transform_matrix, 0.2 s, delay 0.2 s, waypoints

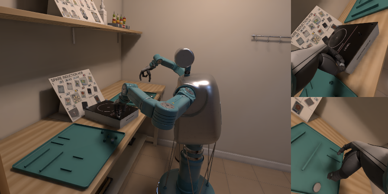R 502 -318 173, 0 0 -100, 99 -17 0, 44, tips 18 1 124, 24 84 125, 5 34 76. L 458 304 80, 0 0 -100, -88 48 0, 7, tips 15 -36 124, 24 -57 125, 6 -59 125. Base. Camera 57 1163 529, 26 -91 -32, -95 -30 6
right matrix: 0.170 0.985 0.003 0.502 0.985 -0.170 -0.002 -0.318 -0.001 0.003 -1.000 0.173; gripper: 0.044; thumb: 0.018 0.001 0.124; index: 0.024 0.084 0.125; middle: 0.005 0.034 0.076
left matrix: -0.479 -0.878 -0.001 0.458 -0.878 0.479 -0.003 0.304 0.003 0.000 -1.000 0.080; gripper: 0.007; thumb: 0.015 -0.036 0.124; index: 0.024 -0.057 0.125; middle: 0.006 -0.059 0.125
base: 0.000 0.000 0.000

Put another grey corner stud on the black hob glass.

right matrix: 0.171 0.985 0.003 0.502 0.985 -0.171 0.006 -0.318 0.006 0.002 -1.000 0.173; gripper: 0.043; thumb: 0.018 0.000 0.124
left matrix: -0.475 -0.880 -0.001 0.458 -0.880 0.475 -0.003 0.304 0.003 0.000 -1.000 0.080; gripper: 0.000; thumb: 0.016 -0.047 0.121; index: 0.023 -0.052 0.124; middle: 0.006 -0.053 0.123
